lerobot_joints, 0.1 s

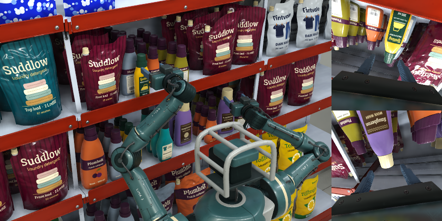R joints 132 83 -88 131 44 -75 61, 445 -381 1251, 96 -28 0, 28 96 0, 75. L joints 132 8 -42 80 36 -104 41, 406 65 1507, 100 -7 1, 7 100 0, 64. Torso joints 284. Base. Camera -830 854 2121, 73 -50 -47, -56 -83 0
{"right_j1.pos": 132.4, "right_j2.pos": 82.9, "right_j3.pos": -87.9, "right_j4.pos": 131.0, "right_j5.pos": 43.9, "right_j6.pos": -75.4, "right_j7.pos": 60.8, "right_grip.pos": 68, "left_j1.pos": 131.8, "left_j2.pos": 8.5, "left_j3.pos": -41.6, "left_j4.pos": 79.9, "left_j5.pos": 36.3, "left_j6.pos": -103.8, "left_j7.pos": 41.4, "left_grip.pos": 58, "t1.pos": 283.8, "forward.pos": 0.0, "left.pos": 0.0, "turn_left.pos": 0.0}

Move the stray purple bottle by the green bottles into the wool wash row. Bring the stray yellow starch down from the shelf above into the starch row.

{"right_j1.pos": 132.4, "right_j2.pos": 82.9, "right_j3.pos": -87.9, "right_j4.pos": 131.0, "right_j5.pos": 43.9, "right_j6.pos": -75.4, "right_j7.pos": 60.8, "right_grip.pos": 68, "left_j1.pos": 134.6, "left_j2.pos": 7.7, "left_j3.pos": -41.1, "left_j4.pos": 74.0, "left_j5.pos": 36.4, "left_j6.pos": -101.8, "left_j7.pos": 38.5, "left_grip.pos": 58, "t1.pos": 283.7, "forward.pos": 0.1, "left.pos": 0.0, "turn_left.pos": 0.0}
